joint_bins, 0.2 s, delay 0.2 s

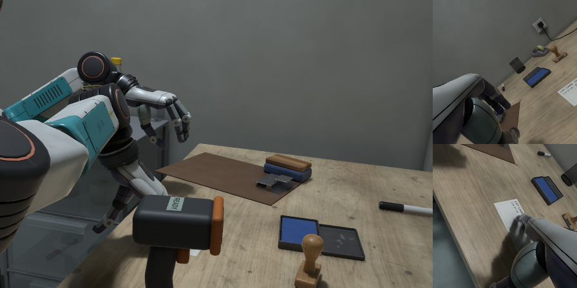R joints 66 -2 -94 101 41 -87 77, 336 198 12, -22 -10 -97, 87 42 -25, 93, tips 15 -10 122, 27 140 92, 4 150 97, -18 142 93, -38 121 81. L joints -24 17 52 137 62 -66 -21, 330 417 122, 44 -1 -90, -90 3 -44, 32, tips 15 -24 122, 21 -70 123, 4 -71 123, -12 -71 120, -28 -73 108. Torso joints 435. Camera 586 -432 359, -18 95 -26, 98 20 7

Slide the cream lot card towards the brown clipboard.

128 128 128 129 128 128 128 255 128 128 128 128 128 128 129 131 123 128 128 128 128 128 128 128 128 128 128 128 128 128 86 128 128 128 128 128 128 128 128 128 128 128 128 128 128 128 128
